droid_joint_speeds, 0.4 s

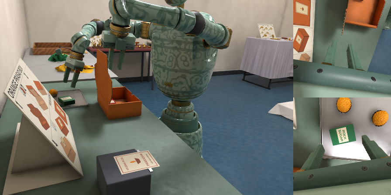R joints 105 39 -104 83 -126 80 35, 647 -251 105, 33 -5 -94, -15 -99 0, 88. L joints 114 9 -95 37 -106 114 -126, 658 107 252, -3 -23 -97, -89 45 -8, 24. Torso joints 249. Base. Camera 1199 737 428, -71 -62 -34, -67 74 4

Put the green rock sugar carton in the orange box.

[-0.15, -0.05, 0.00, -0.11, -0.03, -0.13, 0.03, 0.12, 0.00, 0.00, 0.00, 0.00, 0.00, 0.00, 0.00, 0.78, 0.000, 0.000, 0.000, 0.000]
